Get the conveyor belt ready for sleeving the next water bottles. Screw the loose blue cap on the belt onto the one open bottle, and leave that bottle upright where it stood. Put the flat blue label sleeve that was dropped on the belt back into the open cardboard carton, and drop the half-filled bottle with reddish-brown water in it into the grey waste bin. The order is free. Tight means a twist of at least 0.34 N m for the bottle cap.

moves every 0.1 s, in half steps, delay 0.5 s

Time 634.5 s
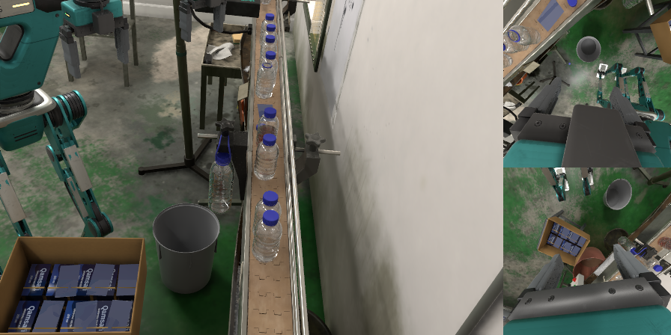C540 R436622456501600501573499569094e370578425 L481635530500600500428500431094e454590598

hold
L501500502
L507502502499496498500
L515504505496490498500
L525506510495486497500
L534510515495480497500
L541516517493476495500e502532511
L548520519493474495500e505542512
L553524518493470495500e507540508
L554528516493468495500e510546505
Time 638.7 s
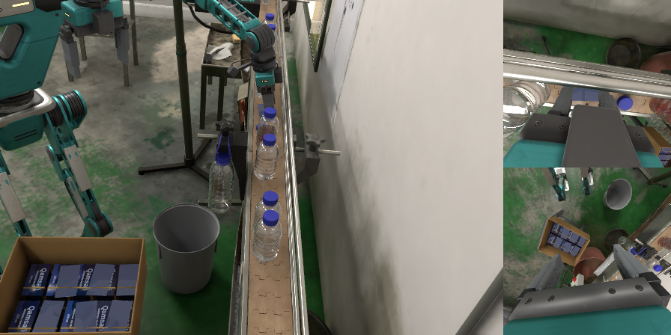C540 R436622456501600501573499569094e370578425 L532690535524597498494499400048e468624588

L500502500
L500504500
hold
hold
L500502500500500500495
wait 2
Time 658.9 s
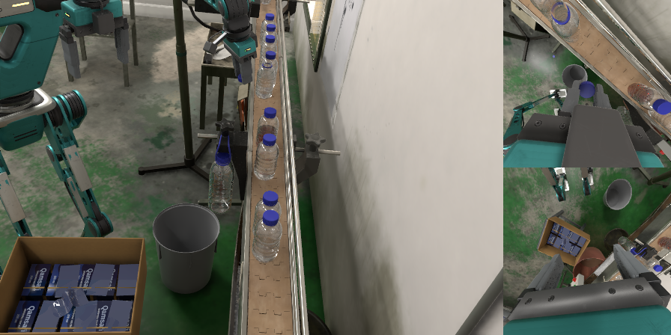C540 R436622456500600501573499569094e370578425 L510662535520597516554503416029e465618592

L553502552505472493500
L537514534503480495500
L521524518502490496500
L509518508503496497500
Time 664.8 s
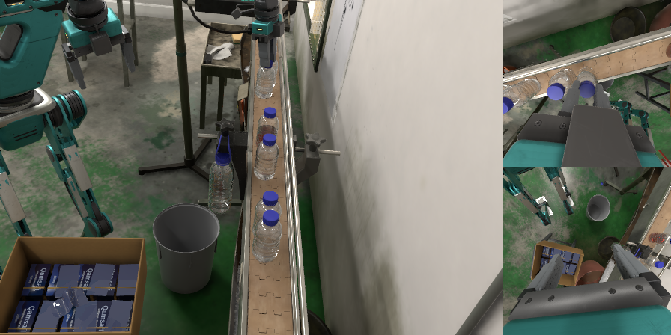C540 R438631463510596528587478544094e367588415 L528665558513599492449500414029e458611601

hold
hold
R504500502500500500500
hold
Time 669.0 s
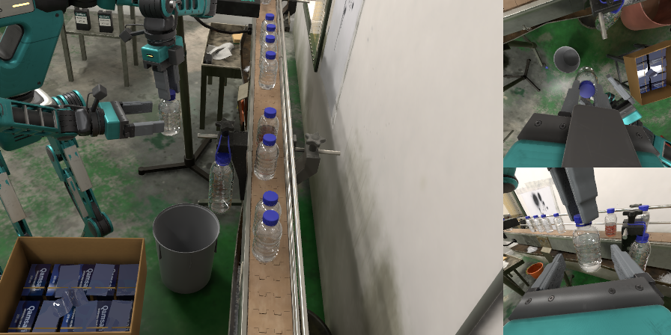C540 R461672491591509541541499409085e378625420 L465657492512599493454499411029e477625564

hold
hold
hold
hold
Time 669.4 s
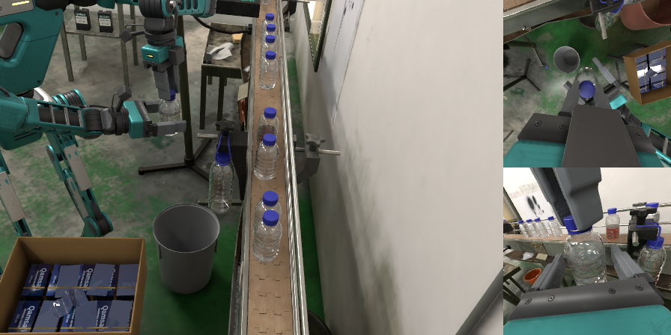C540 R471674495591509541541500409085e383627426 L465657492512599493454499411029e477625564

R497500500
R496500498
hold
hold
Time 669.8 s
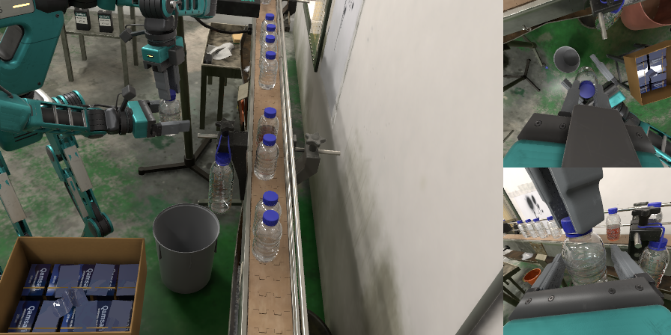C540 R473674496591509541541500409085e383629426 L465657492512599493454499411029e477625564

hold
R500500500500500500460
R500500500500500500460
R500500500500500500460
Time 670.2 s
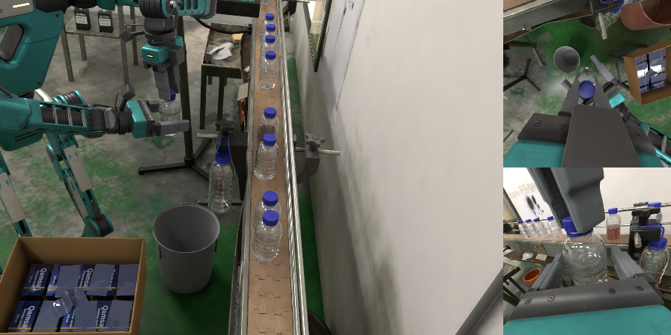C540 R472674495591509540541500409085e382628426 L465657492512599493454499411029e477625564

R500500500500500500465
hold
hold
hold
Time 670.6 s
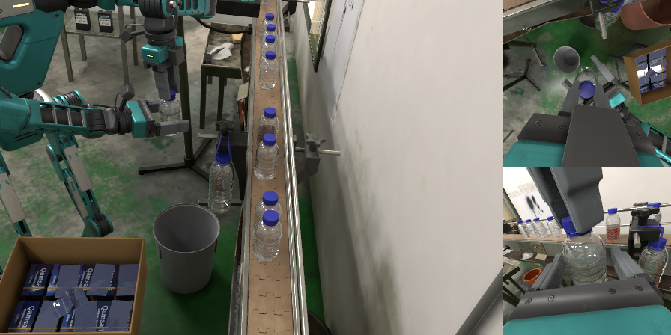C540 R472674495591509540541500409083e382628426 L465657492512599493454499411029e477625564

hold
hold
R498500501
hold
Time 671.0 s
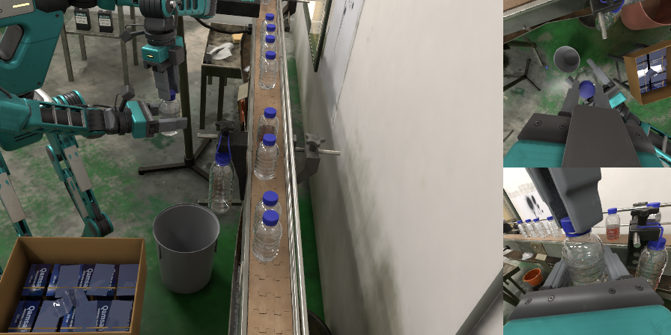C540 R472674495591509540541500409057e382628426 L465657492512599493454499411029e477625564

hold
R498500504499494498500 L502498499499516498500
R498500504499488498500 L502498499499532498500
R497500505500484500500 L500498500500538500500
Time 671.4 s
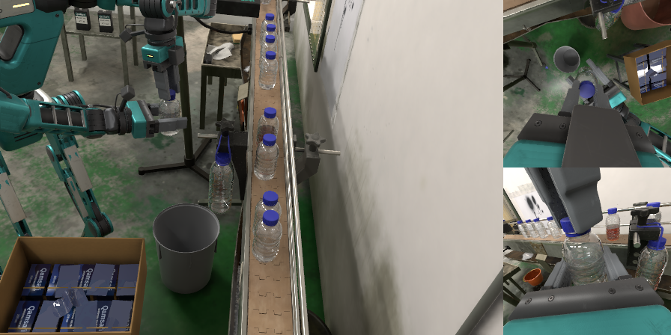C540 R472674495591509540541500409056e382629426 L465657492512599493454499411029e477625564

R497500505500486500500 L500500500500536500500
R497500503499490498500 L502500499500528500500
R498500504499492498500 L500498500500518500500
R497500503500494500500 L500498500499514498500
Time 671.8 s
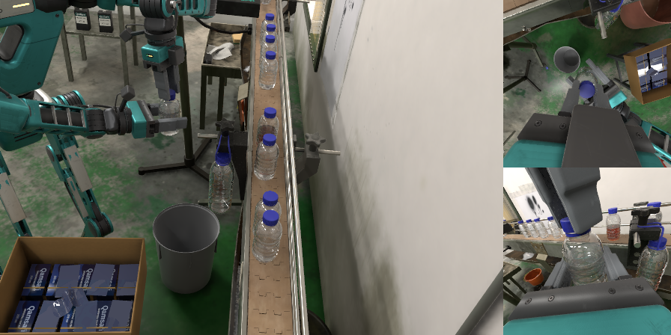C540 R472674496590509543543500410056e382629425 L465657492512599492447499415029e477625565

R498500501500496500500 L500500500499514498500
R498500501499496498500 L502500499500512500500
R498500501499494498500 L502500499500514500500
R497500503500490500500 L502498499500524500500
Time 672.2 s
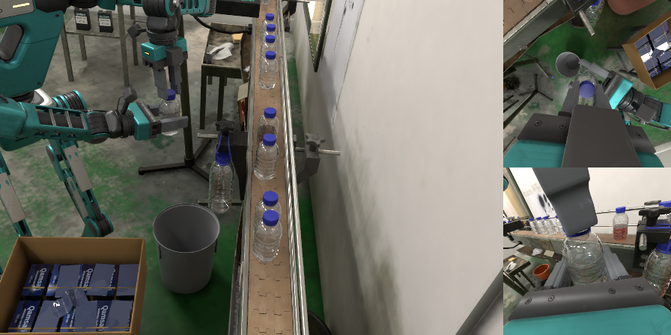C540 R472673496585509551551501414056e381630424 L465657492509599489429499430029e477625566

R498500504500488500500 L500498500500532500500
R497500503499486498500 L500500500499536498500
R497502503499486498500 L500500500499538498500
R497500503500486500500 L500498500502538499500
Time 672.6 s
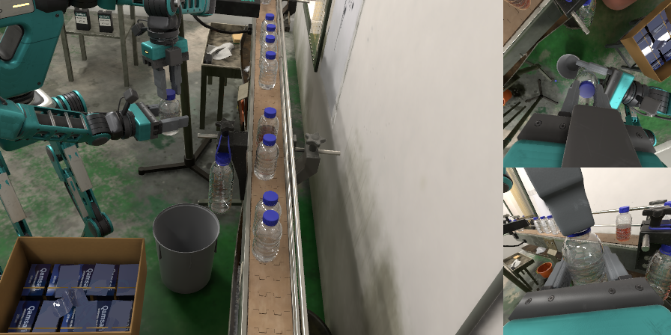C540 R472674497583509554555501416056e380631423 L465657492508599488422499438029e476625567

R497500503500486500500 L502498499502538499500e500494503
R497500503499486498500 L500498500500538500500
R498502504497486500500 L501498502500538500500
R497502503498486501500e508486509 L500500500500538500500
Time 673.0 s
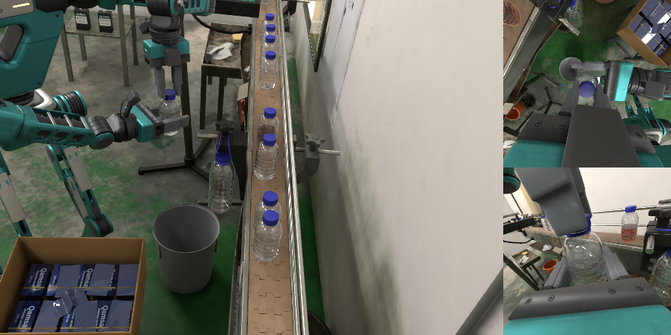C540 R471674497579508561561501421056e380630423 L465658492506599486411499455029e476625568

R497500503500486500500 L500498500500538500500
R497500503499486498500e511494512 L500498500502538499500
R497500503499486498500 L500498500500538497500
R497500503500486500500e506498510 L500498500500538500500
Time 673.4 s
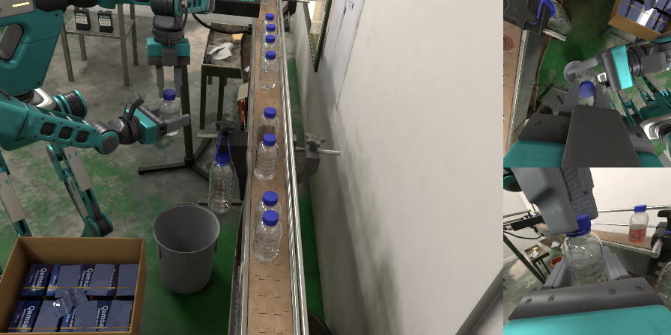C540 R470673498570508570571500429056e383625426 L464658492501599485401499487029e476625570

R497500503498486501500 L500498500500534500500
L500500500502520499500
hold
hold
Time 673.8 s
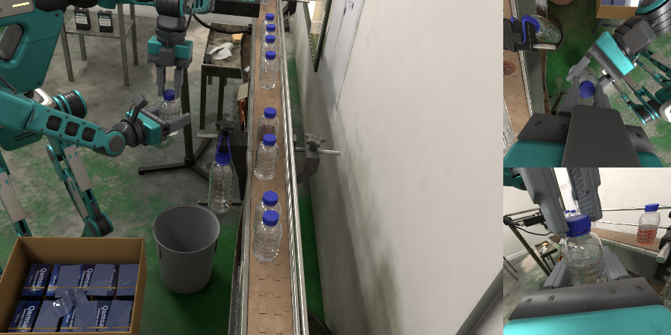C540 R470674499562508578578500438056e385623429 L464658492497599485401499516029e476625570

hold
hold
L500498500500512500500
L500498500502524499500
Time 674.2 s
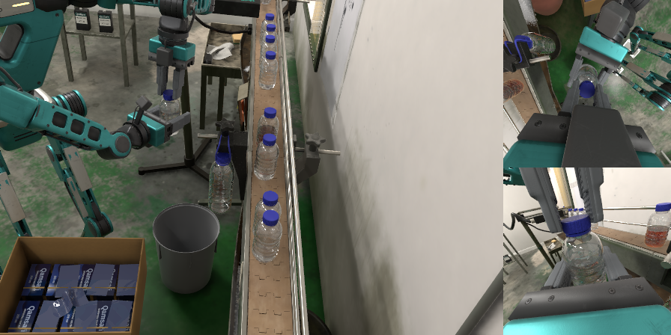C540 R469674499556508582583501444056e386623430 L464658492494599486407499536029e476625569

L500498500502526499500
L500500500499526498500
R498502501 L500500500499528498500
L500498500502528499500
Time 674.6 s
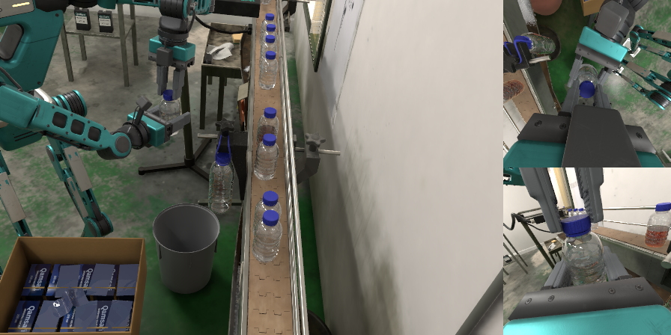C540 R469673499556508582583501444056e386623430 L464658492494599486407499536029e476625569

R498500501500498500500 L500498500502526499500
L501500502500526497500
L501500502500526497500
L502498499502526499500
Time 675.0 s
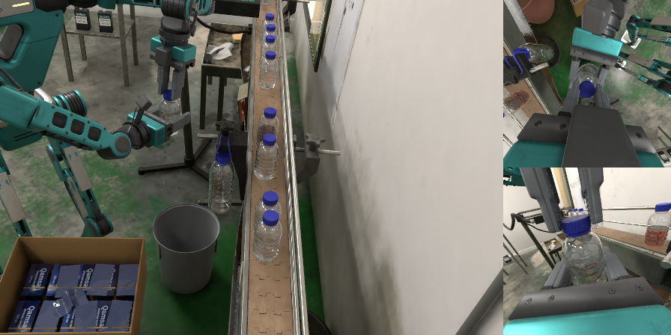C540 R469674499556508582582500443056e386623430 L464658492491599487416500555029e476626569

L502498499502528499500
L500498500499528498500
L501500502499528498500
L500500500502528499500
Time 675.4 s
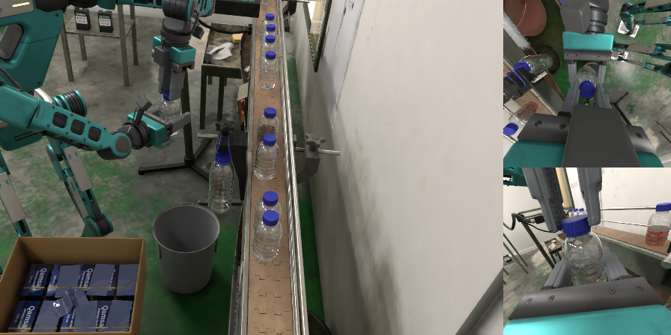C540 R469674499556508582583500444056e386623430 L464658492489599490429500571029e476626568

L500498500502522499500
L500498500499516498500
L500498500499514498500
L502498499500512500500
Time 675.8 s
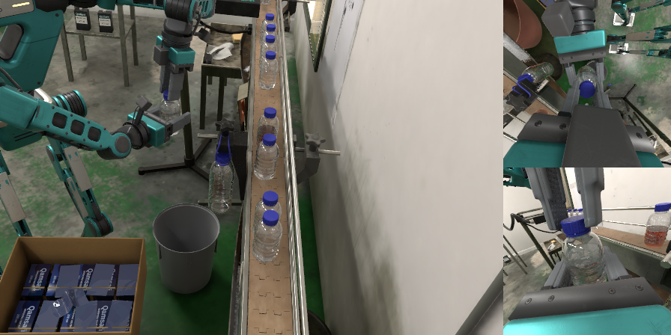C540 R469673499557508582582500443056e386623430 L464658492488599492444500583029e476626566

L502498499500512500500
L500498497499512498500
L500498497499518498500
L500498497497524500500e502494499
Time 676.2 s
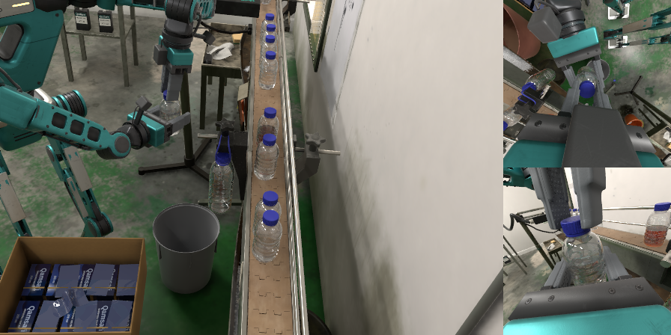C540 R469674499557508582582501443056e386623430 L464658492487599494456500590029e476627565

L500500497497528500500
L500498500499528498500
L499498498499524498500
L500498497497518500500
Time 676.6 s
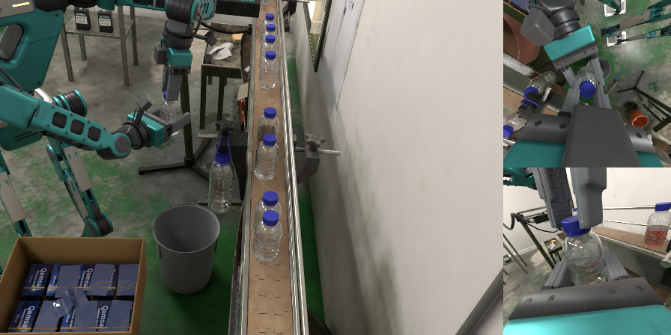C540 R469674499556508582582501443055e386623430 L464658492487599496464499593029e477627564

L500500497497514500500
L499500498499514498500
R500500500500500500500 L500498500502498499500
L500498500500494500500
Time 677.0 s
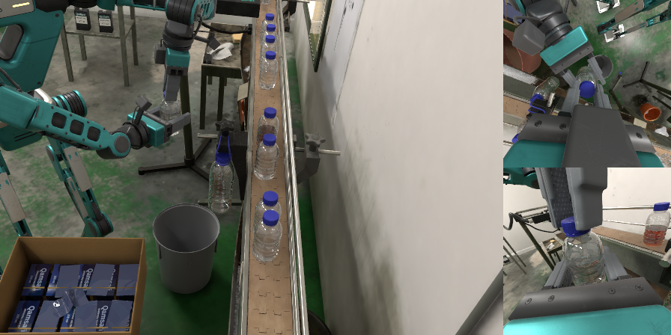C540 R470674499557509582582500443055e386623430 L464658492486599498480499598029e477626563

R500500500
hold
hold
R500500500500500500531
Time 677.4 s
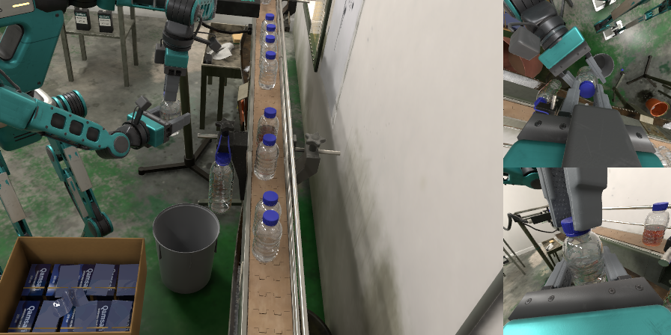C540 R470674499558508581581500441055e385624429 L464658492486599499485499599029e477626563

hold
hold
hold
hold
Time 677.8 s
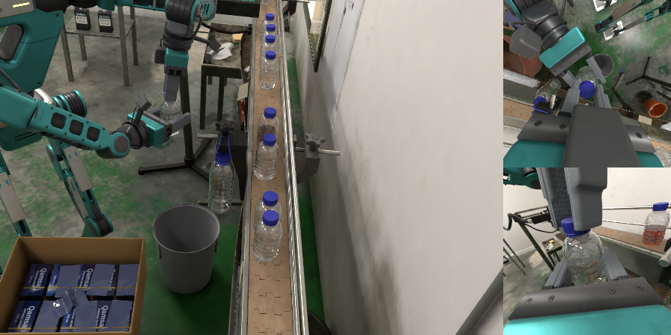C540 R470674499558509581581500442055e386623429 L464658492486599498483499599029e477626563

hold
hold
hold
hold
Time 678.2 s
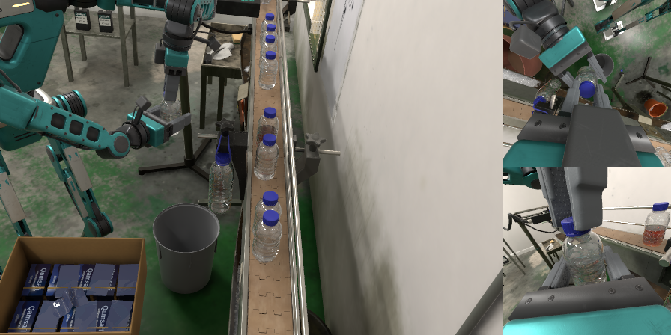C540 R470674499558509581581500442070e386623429 L464658492486599498483499599029e477626563

hold
R492498485500504500508 L508498512500496500500
R479494460500512500500e461510446 L521498530500486500500
R466488437500520500500e436516421 L531500545500476500500
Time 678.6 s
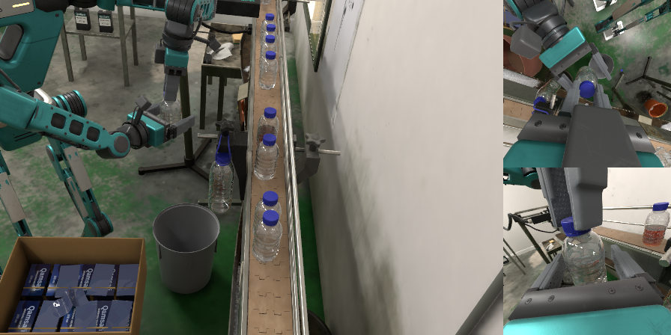C540 R470674499558509581581500442086e386623429 L464658492486599498483499599029e477626563

R457486421500526500500e416518414 L536500551500470500500
R453484413500528500500e409518420 L536500551500466500500
R452486412502528499500e403524431 L534498548500466500500
R452486412502528499500e396532442 L532500546500466500500
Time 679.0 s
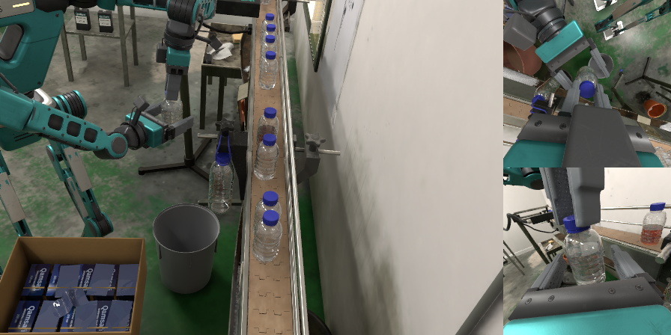C540 R468673496560509580580500440086e385623428 L466658494486599498480499598029e477626564

R451486413500530500500e393534453 L533500543502464499500
R452484412500530500500e395528465 L530500540502464499500
R452484412499528498500 L530500540500464500500
R451486410499528498500 L530500540500464500500
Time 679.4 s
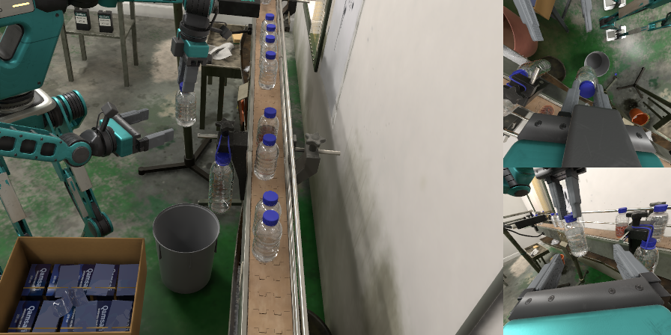C540 R457670476577509564564500423094e362629406 L475658506487599494455500589029e472622580

R451486410500528500500 L528498542500466500500
R451486410500530500500e426476488 L527500540500466500500
R451486410500530497500e428470491 L529500539500464500500
R455486415500528497500 L530500540502464499500
